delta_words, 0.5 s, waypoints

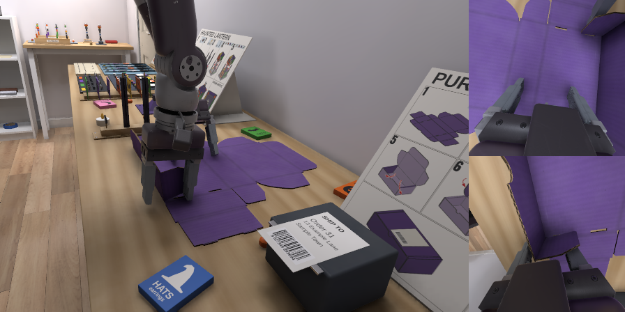R -99 294 487, -9 99 -5, 89 11 45, 63. L -75 298 679, 24 85 -47, -89 0 -46, 89. Base. Camera 318, 3 40 91, 100 -6 0

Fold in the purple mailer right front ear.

R left 14 down 3 away 27 tipaway 0 close 48 L left 2 down 14 near 3 cw 1 tipleft 1 open 1 B500500500
